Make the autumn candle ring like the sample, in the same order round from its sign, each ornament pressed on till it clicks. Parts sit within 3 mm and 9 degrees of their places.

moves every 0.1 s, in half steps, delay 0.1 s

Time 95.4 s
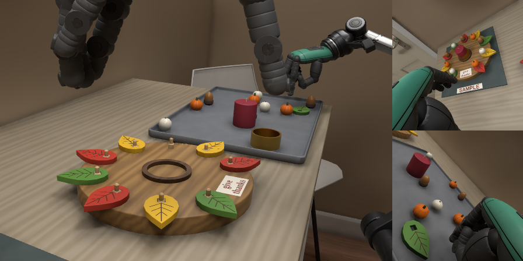C519 R569558509467594491408465480000t521544581i517547624m506543574r490540567l478539560e657537457 L502514315500600500600500492096t515512623i521394624m504394625r487393622l472396602e577496251

R500460500
R500478500
hold
hold
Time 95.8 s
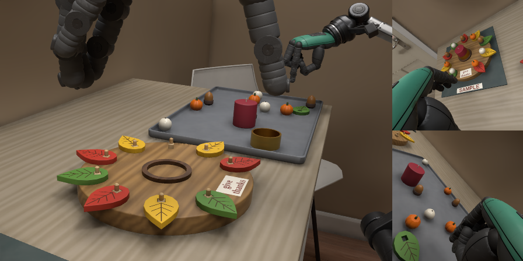C519 R569551509467594491408466480000t521544581i517547624m506543574r490540567l478539560e658535459 L502514315500600500600500492096t515512623i521394624m504394625r487393622l472396602e577496251

hold
Rt500500502i500504501
Rt499498517i498518504
Rt496481538i497538504
Rt495458540i498548499
Rt496449523i500538495l501500500
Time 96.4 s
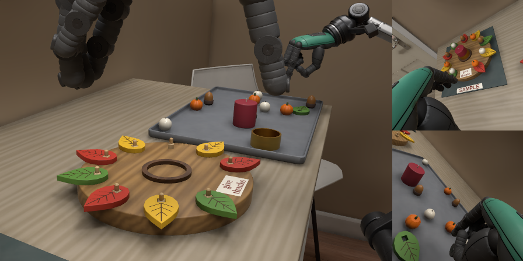C519 R569551509467594491408465480000t520541601i515567629m506543574r490540567l478539560e658535459 L502514315500600500600500492096t515512623i521394624m504394625r487393622l472396602e577496251

hold
Rt499482497
hold
hold
